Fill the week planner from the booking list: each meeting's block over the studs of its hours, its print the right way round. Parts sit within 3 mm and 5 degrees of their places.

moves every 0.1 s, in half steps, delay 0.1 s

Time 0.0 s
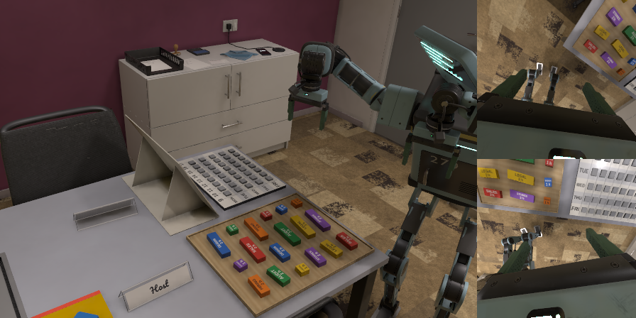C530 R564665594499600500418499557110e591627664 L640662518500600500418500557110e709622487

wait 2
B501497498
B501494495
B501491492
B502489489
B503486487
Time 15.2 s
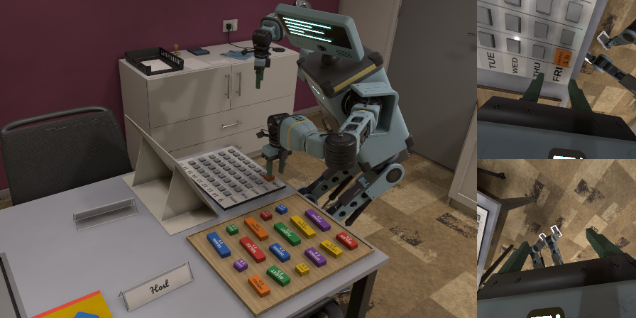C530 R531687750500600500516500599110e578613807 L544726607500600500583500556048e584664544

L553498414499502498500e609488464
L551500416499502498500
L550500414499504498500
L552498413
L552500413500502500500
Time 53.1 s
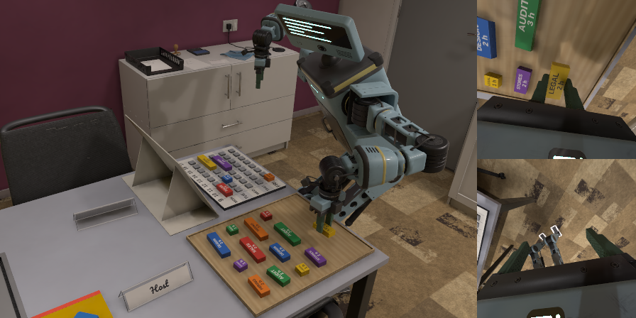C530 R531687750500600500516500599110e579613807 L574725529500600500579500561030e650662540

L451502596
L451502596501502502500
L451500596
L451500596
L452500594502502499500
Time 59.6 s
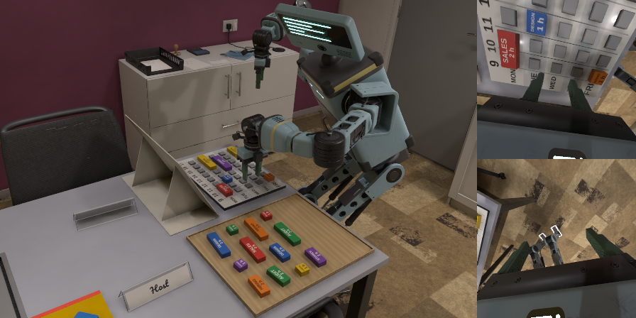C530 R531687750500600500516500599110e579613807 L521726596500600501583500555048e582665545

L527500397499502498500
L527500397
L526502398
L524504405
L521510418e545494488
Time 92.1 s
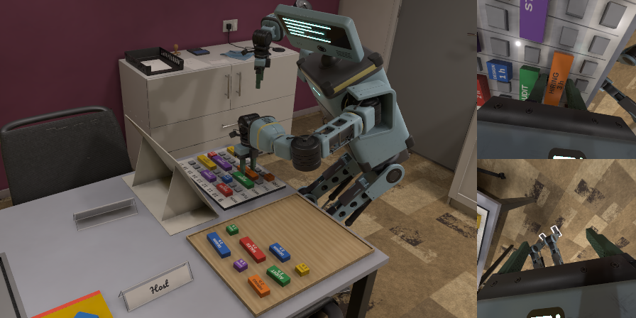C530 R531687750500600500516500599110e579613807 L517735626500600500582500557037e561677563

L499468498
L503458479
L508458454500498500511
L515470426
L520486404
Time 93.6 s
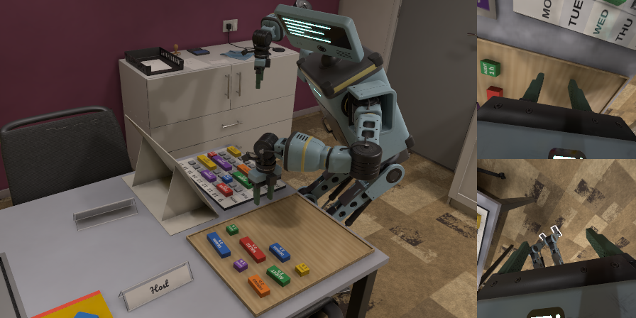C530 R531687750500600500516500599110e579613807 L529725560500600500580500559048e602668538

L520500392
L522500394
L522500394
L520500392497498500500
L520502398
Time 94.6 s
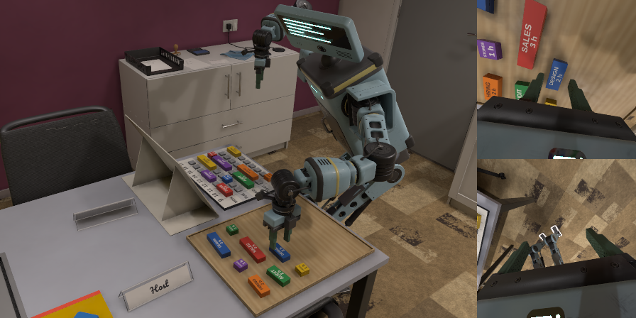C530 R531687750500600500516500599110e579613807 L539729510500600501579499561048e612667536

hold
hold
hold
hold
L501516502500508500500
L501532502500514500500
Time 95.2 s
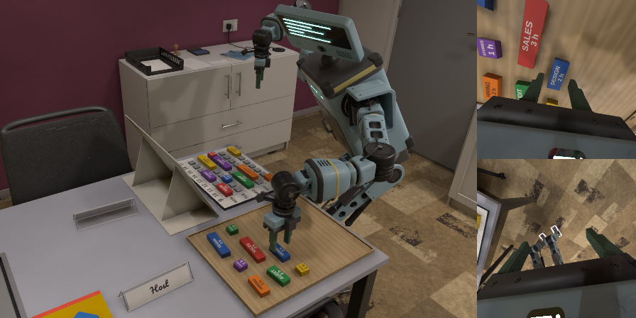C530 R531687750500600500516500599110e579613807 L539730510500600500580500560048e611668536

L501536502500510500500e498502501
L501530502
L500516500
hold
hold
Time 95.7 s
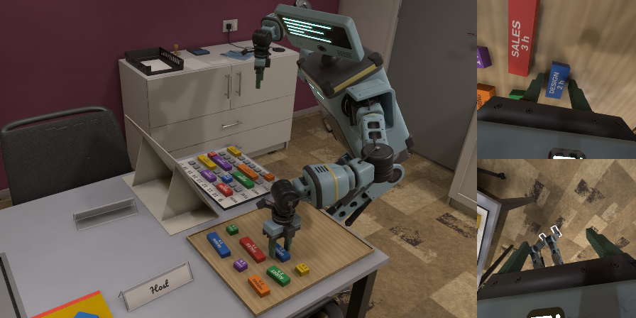C530 R531687750500600500516500599110e579613807 L539737510500600500583500555048e611669536

L500498500500500500472
hold
L500500500
hold
L500498500
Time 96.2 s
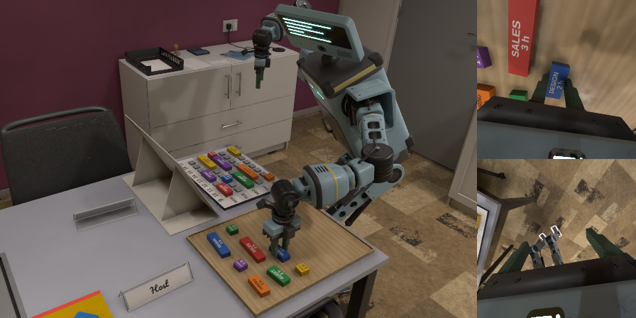C530 R531687750500600500516500599110e579613807 L539737510500600500583500555030e611669536

L500480500
L498460504
L493450522
L488452545
L479466574
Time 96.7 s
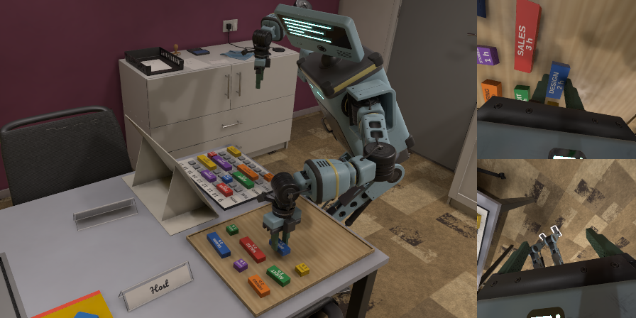C530 R531687750500600500516500599110e579613807 L539728513500600500583500555030e612667536

L473484595
L471496604
L470500608e479498503
L471500607
L471498607500498500500
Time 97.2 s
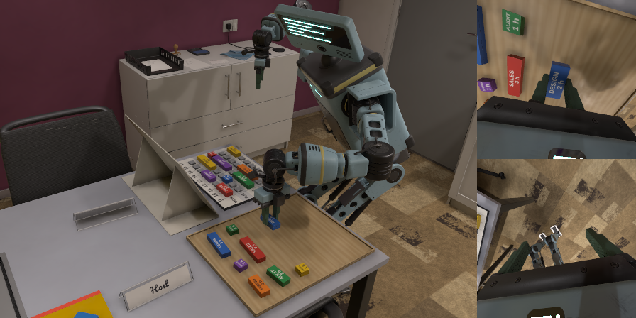C530 R531687750500600500516500599110e579613807 L532725537500600500583500555030e609667536

L471500607
L468502607
L470502606
L471500607e439502521
L471500607
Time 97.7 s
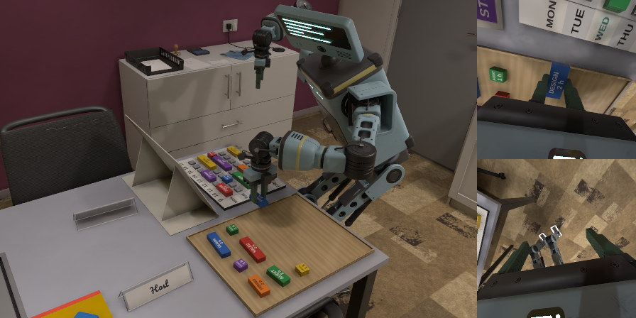C530 R531687750500600500516500599110e579613807 L524725567500600499583500556030e596669539

L471500607
L473500606
L471500607501500502500
L470500606e430506547
L470500606e428502554
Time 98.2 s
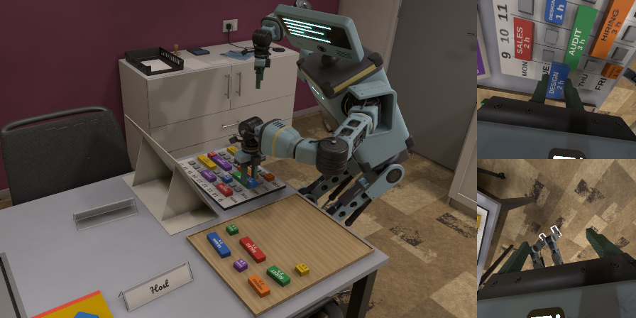C530 R531687750500600500516500599110e579613807 L516725596500600500583500556030e577671549

L471500607e427504563
L473500606e431506567
L471498607e435504572
L471500604501498502500e441502575
L473506595
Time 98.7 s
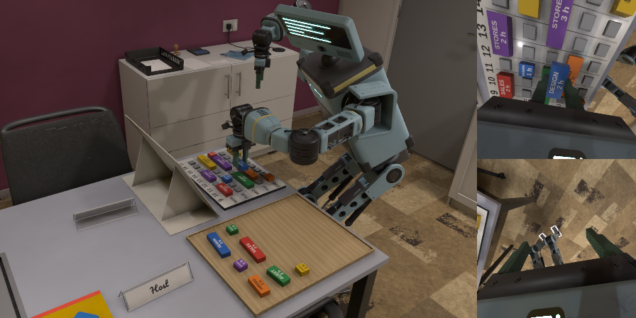C530 R531687750500600500516500599110e579613807 L508725629500600500583500556030e554672571

L477510581
L486518557
L492520533
L497514515
hold
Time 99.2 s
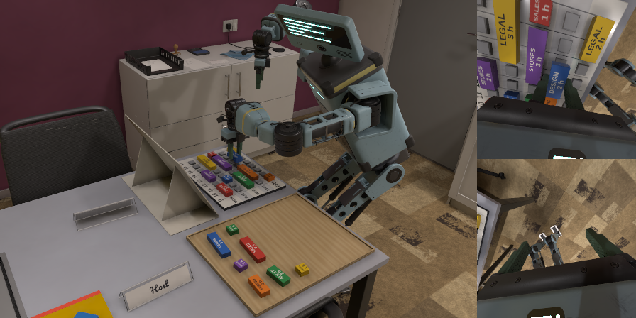C530 R531687750500600500516500599110e579613807 L503729645500600500582500557030e548675583

L500500500
hold
L500502500
L500512500
L500522500
L500522500
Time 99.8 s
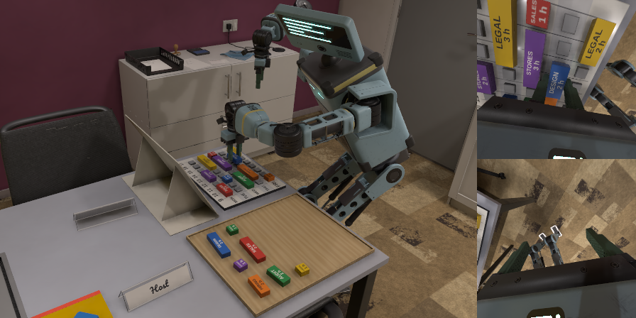C530 R531687750500600500516500599110e579613807 L503731645500600500582500557030e548677583

L500516500
L500516500
L500516500
L500510500
hold
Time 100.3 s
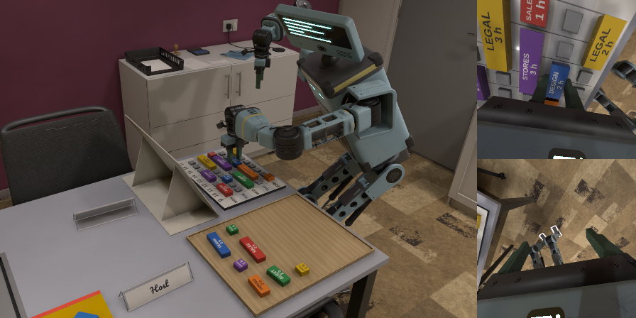C530 R531687750500600500516500599110e579613807 L503735645500600500582500557030e549678583

hold
L500504500500500500510
L500504500500500500507
hold
L499498498
L499488498
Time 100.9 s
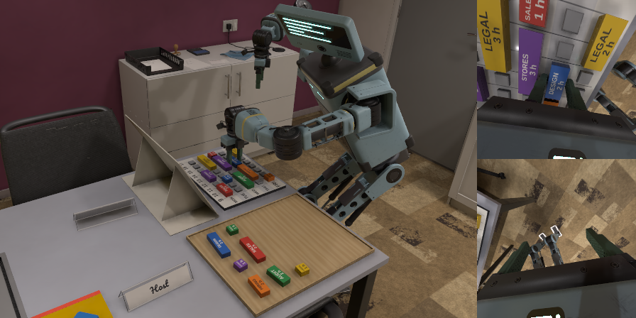C530 R531687750500600500516500599110e579613807 L503736645500600500582500557037e549679583

L499470498
L504458489e501472486
L512458465
L520466438500500500511
L527482415
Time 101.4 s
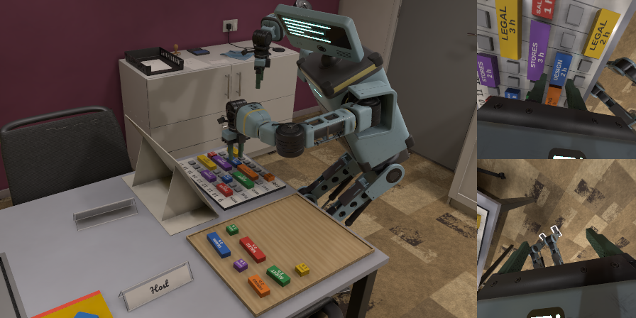C530 R531687750500600500516500599110e579613807 L505727640500600500582500557037e550674579

L532492403
L535498400
L534500399e565490428
L534502399e569488433
L534500399e572494440
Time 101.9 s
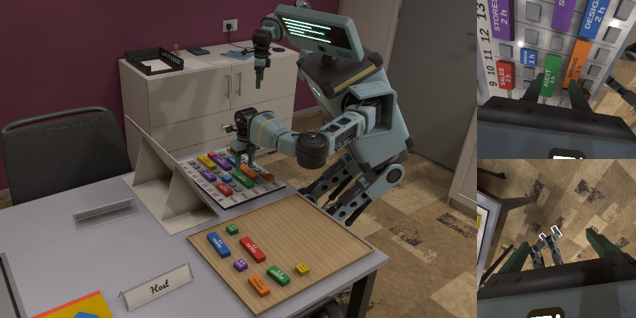C530 R531687750500600500516500599110e579613807 L514725613499600500582500557048e565672559

L534500399e573494447
L534500399e574490451
L534500399e574490457
L534500402e572490464
L534500399
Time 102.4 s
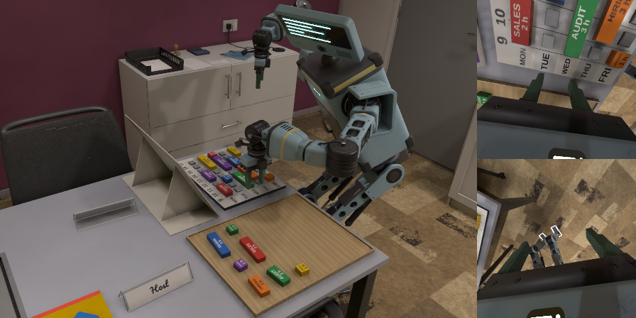C530 R531687750500600500516500599110e579613807 L524725582499600500582500557048e590669542

L534500399
L534500399
L534500402
L533500400499500498500
L534500399
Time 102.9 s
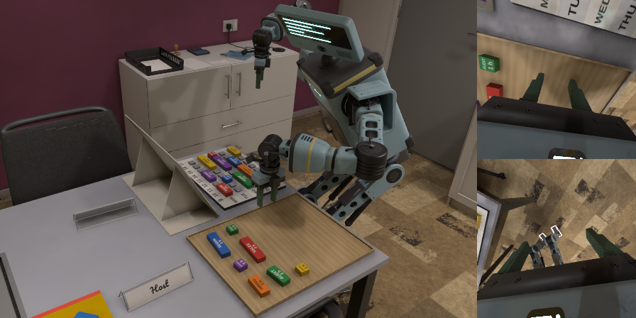C530 R531687750500600500516500599110e579613807 L533725557500600500582500557048e605668537

L535500400
L534500399
L534500399
L534500399
L535500400
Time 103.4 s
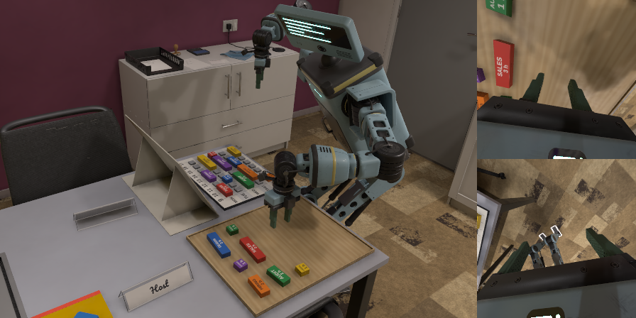C530 R531687750500600500516500599110e579613807 L542725529500600500582500557048e618666535

L535500400
L534500399
L531500404
L529504411e492498499
L525512425e487498501
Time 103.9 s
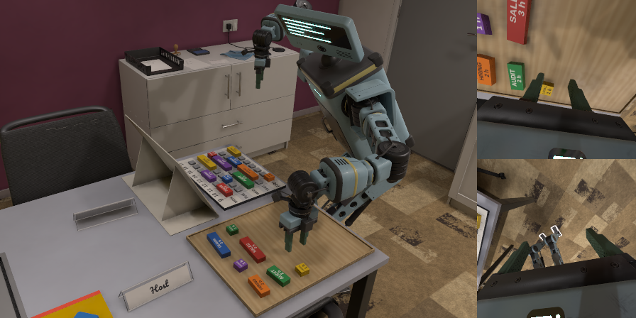C530 R531687750500600500516500599110e579613807 L552726500500600501582500557048e620665535

L518520445
L512520468
L505512488
hold
L498500501
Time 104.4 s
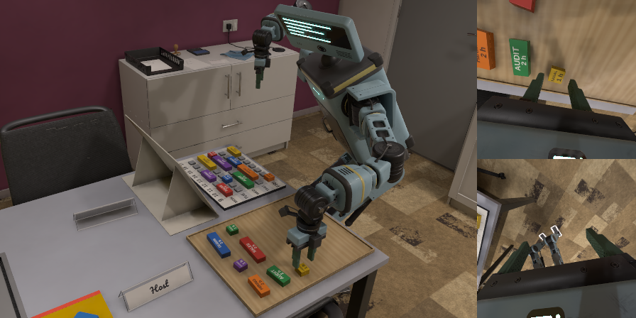C530 R531687750500600500516500599110e579613807 L555729492500600500582500557048e618666535

hold
hold
L500518500500510500500
L499534498500518500500
L499536498500514500500
L500530500
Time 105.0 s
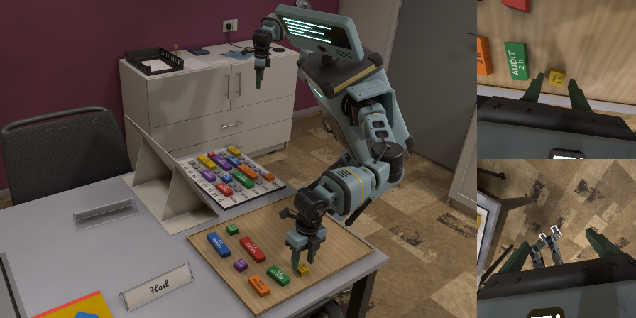C530 R531687750500600500516500599110e579613807 L555733492500600500586500551048e617667535

L501516502
L500504500
hold
L500500500500500500472
hold
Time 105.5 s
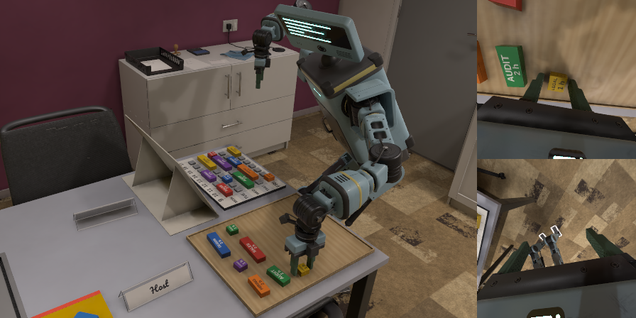C530 R531687750500600500516500599110e579613807 L555737492500600500587500549048e617668535

hold
hold
L500496500
L500482500
L497464503
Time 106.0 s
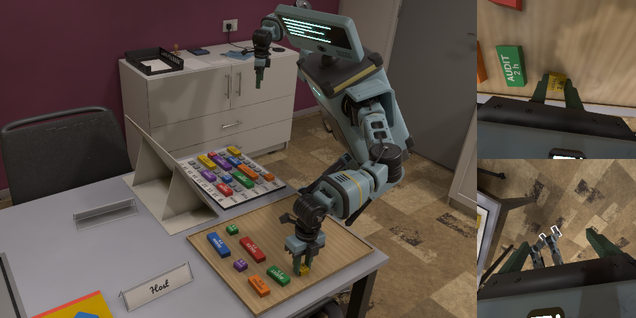C530 R531687750500600500516500599110e579613807 L555736492500600500587500549030e617668535

L490452516500498500500
L479450534
L463464558
L449482579502498499500
L444494588
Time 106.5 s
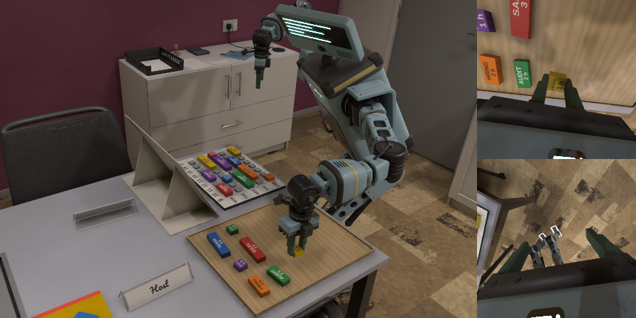C530 R531687750500600500516500599110e579613807 L547725504500600500586500550030e617666535

L445500590500498500500e477498501
L445502590
L444500588501498502500
L447500588
L447500588500498500500
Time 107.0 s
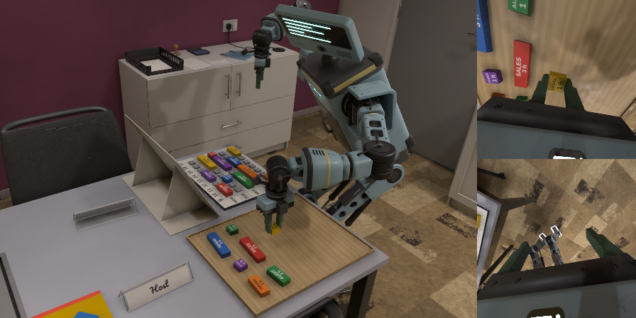C530 R531687750500600500516500599110e579613807 L533725526500600500586500552030e611666536

L445500590
L445500590503498500500e441502514
L444502588
L444500588500498500500
L447502588500498500500
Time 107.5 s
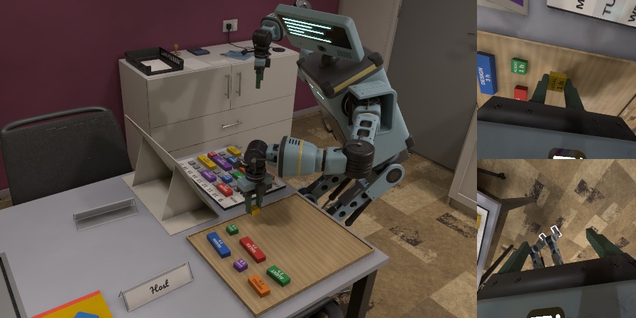C530 R531687750500600500516500599110e579613807 L517725554500600500584500554030e593668541

L447500588
L445500590500498500500e434502534
L445500590e431500539
L445500590501498502500e432502543
L444500588
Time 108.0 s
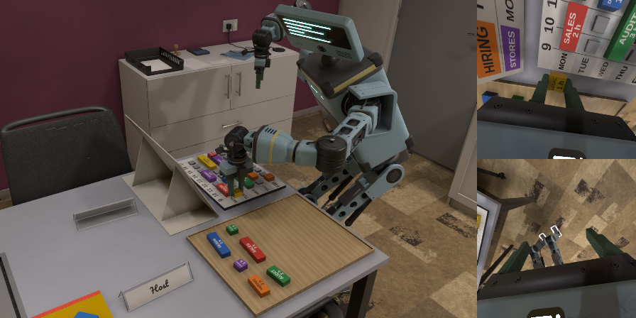C530 R531687750500600500516500599110e579613807 L503725576501600500584499555030e578670548

L446500587498498501500
L448502587
L452504582500498500500
L458510568
L471518546
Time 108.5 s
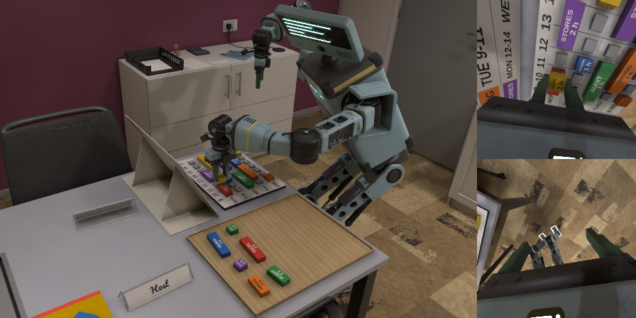C530 R531687750500600500516500599110e579613807 L489726599501600500583499556030e560671564

L484520527
L492514512501498502500
hold
hold
hold
L500510500e498496501
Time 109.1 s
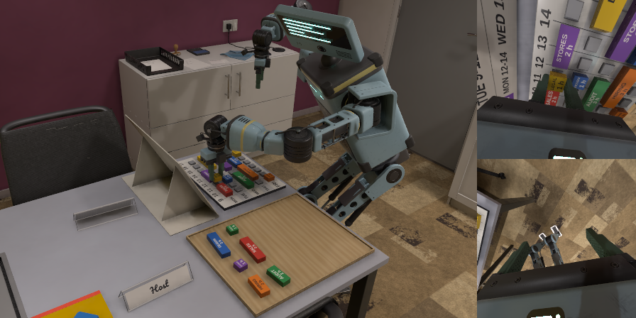C530 R531687750500600500516500599110e579613807 L486729605500600501582500557030e555673570

L500522500
L501522502
L501518502
L500516500
L500516500
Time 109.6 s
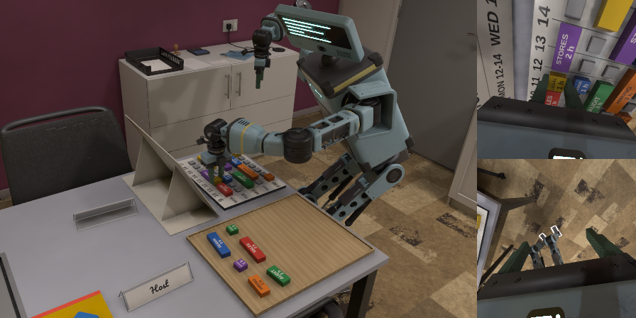C530 R531687750500600500516500599110e579613807 L486733605500600501582500557030e555674570

L500512500
hold
hold
L500504500500500500510
L500504500500500500507
hold
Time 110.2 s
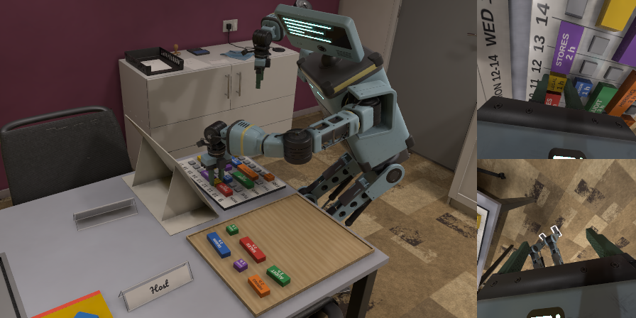C530 R531687750500600500516500599110e579613807 L486736605500600500582500557040e555676571

hold
L500488500
L499468498
L504456486
L518458463
